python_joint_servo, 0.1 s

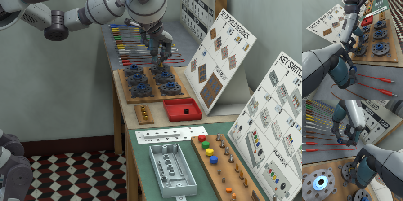R joints -38 136 46 114 55 -31 61, 714 -125 34, -1 0 -100, 86 52 0, 1, tips 24 42 133, 27 71 135, 9 56 79. L joints 77 26 -40 101 65 -83 -18, 729 5 62, 0 0 -100, -37 93 -1, 6, tips 24 -38 134, 27 -74 136, 8 -55 83. Torso joints 392. Base. Camera -86 -1876 707, 36 84 -40, 92 -40 -1
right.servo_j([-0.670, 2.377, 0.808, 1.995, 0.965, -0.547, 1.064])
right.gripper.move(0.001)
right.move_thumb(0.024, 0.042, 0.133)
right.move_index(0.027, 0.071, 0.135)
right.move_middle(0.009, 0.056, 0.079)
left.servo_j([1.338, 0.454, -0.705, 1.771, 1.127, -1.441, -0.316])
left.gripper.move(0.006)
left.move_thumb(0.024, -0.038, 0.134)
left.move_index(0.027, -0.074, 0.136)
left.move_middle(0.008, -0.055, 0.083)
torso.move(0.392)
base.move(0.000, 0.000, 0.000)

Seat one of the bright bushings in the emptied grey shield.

right.servo_j([-0.689, 2.371, 0.819, 1.996, 0.927, -0.555, 1.093])
right.gripper.move(0.000)
right.move_thumb(0.025, 0.049, 0.130)
right.move_index(0.028, 0.066, 0.133)
right.move_middle(0.009, 0.055, 0.079)
left.gripper.move(0.000)
left.move_thumb(0.025, -0.043, 0.132)
left.move_index(0.028, -0.070, 0.134)
left.move_middle(0.008, -0.055, 0.082)
